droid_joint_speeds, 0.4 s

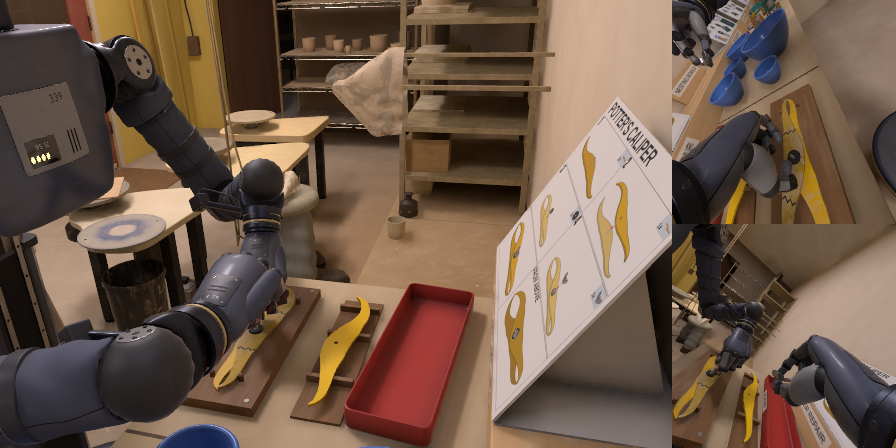R joints 42 44 -40 86 134 -69 -78, 515 -123 991, -2 70 -72, -2 72 70, 2, tips 16 34 124, 16 59 125, 7 45 62, -10 43 56, -22 42 50. L joints 19 23 -35 119 47 -83 -20, 410 43 847, 0 0 -100, -35 94 0, 16, tips 17 -25 106, 17 -69 108, 6 -43 74, -10 -40 66, -21 -39 60. Torso joints 697. Camera 811 -613 1340, -33 85 -40, 94 35 -4

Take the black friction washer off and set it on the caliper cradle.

[0.00, 0.00, 0.00, 0.00, 0.00, 0.00, 0.00, 1.00, 0.000, 0.000, 0.000, 0.000, 0.000, 0.000, 0.000, 0.000, 0.000, 0.000, 0.000, 0.000, 0.000, 0.000, 0.000, -0.08, 0.01, -0.04, -0.09, -0.05, 0.15, -0.09, 0.84, 0.001, -0.007, -0.001, 0.000, 0.005, 0.000, 0.000, 0.000, 0.000, 0.000, 0.000, 0.000, 0.000, 0.000, 0.000, 0.000]
